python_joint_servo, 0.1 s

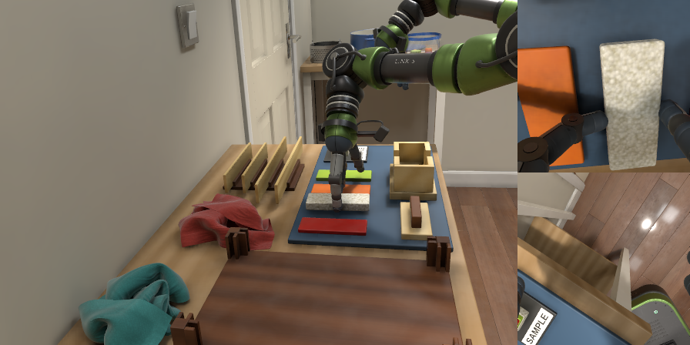R joints 8 14 88 41 -75 105, 633 -217 137, 24 2 -97, -47 -87 -13, 126, tips 0 -75 146, 12 74 147, -12 74 147. L joints -10 12 74 -39 -105 -69, 502 224 32, -5 5 -100, -27 96 6, 90, tips 0 53 148, 12 -105 127, -12 -3 142. Torso joints 780. Base. Camera 81 967 427, 60 -71 -37, -78 -62 -9
right.servo_j([0.133, 0.237, 1.530, 0.721, -1.302, 1.837])
right.gripper.move(0.126)
right.move_thumb(0.000, -0.075, 0.146)
right.move_index(0.012, 0.074, 0.147)
right.move_middle(-0.012, 0.074, 0.147)
left.servo_j([-0.166, 0.215, 1.286, -0.684, -1.838, -1.210])
left.gripper.move(0.090)
left.move_thumb(0.000, 0.053, 0.148)
left.move_index(0.012, -0.105, 0.127)
left.move_middle(-0.012, -0.003, 0.142)
torso.move(0.780)
base.move(0.000, 0.000, 0.000)

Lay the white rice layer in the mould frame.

right.servo_j([0.134, 0.236, 1.532, 0.722, -1.303, 1.837])
left.servo_j([-0.188, 0.180, 1.413, -0.714, -1.878, -1.310])
left.gripper.move(0.075)
left.move_thumb(0.000, 0.047, 0.148)
left.move_index(0.012, -0.106, 0.126)
left.move_middle(-0.012, 0.003, 0.139)
